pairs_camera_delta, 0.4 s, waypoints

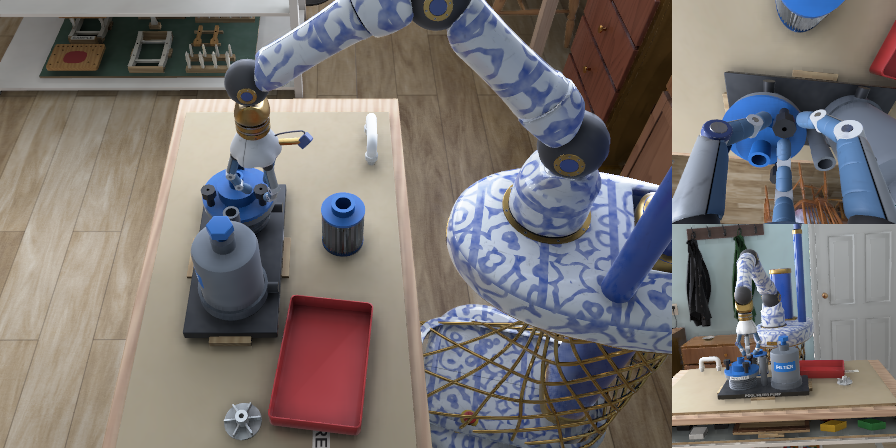R -145 -72 1220, -1 62 78, -41 71 -57, 33, tips 0 -25 146, 21 13 146, -21 12 146. Base. Camera 1874, 0 -62 -78

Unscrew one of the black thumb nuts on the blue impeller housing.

position x=+0 y=+0 z=+0 rotation rx=+0.0 ry=+31.5 rz=+39.7 grip=+1 thumb thumb_x=+0 thumb_y=+0 thumb_z=+0 index index_x=-1 index_y=+0 index_z=+0 middle middle_x=+0 middle_y=+0 middle_z=+0 | base forward=+0 left=+0 turn_left=+0.0
